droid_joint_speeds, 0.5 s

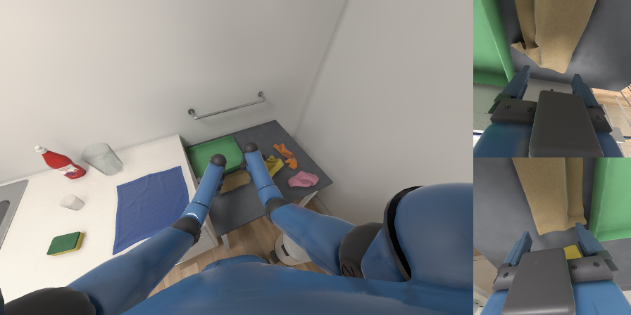R joints -6 26 68 0 -94 -99, 588 -166 832, 0 0 -100, 97 25 0, 90. L joints -25 27 66 -10 -101 -52, 532 43 831, -6 22 -97, -97 -24 0, 85. Torso joints 717. Base. Head -10 52. Camera 104 -13 1635, 60 -11 -79, -17 -98 0

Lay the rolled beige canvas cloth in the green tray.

[0.00, 0.01, -0.16, 0.00, 0.14, 0.00, 0.04, 0.00, 0.01, -0.14, 0.00, 0.13, 0.03, 0.09, 0.000, 0.000, 0.000, 0.000, 0.00, 0.00]
